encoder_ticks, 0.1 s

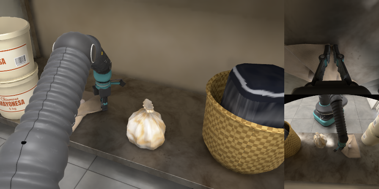R joints -63 67 61 1 49 60, 391 657 167, 0 5 -100, 3 -100 -5, 8. Torso joints 20. Camera 156 -227 870, 36 74 -57, 91 -41 5
1332,2810,2744,2064,2608,2733,8,20

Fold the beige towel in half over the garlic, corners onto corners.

1329,2820,2727,2064,2616,2736,5,20
